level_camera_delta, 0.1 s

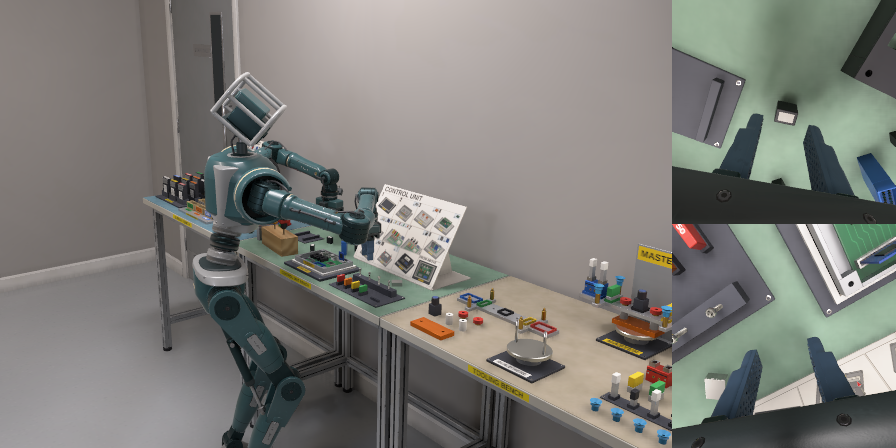R 108 800 2349, 0 100 1, -31 0 95, 44. L -28 816 2726, 0 100 0, 74 0 -67, 39. Base. Camera 880, 0 28 96, 100 0 0

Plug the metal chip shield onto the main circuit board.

R544510460500517500500 B500500500
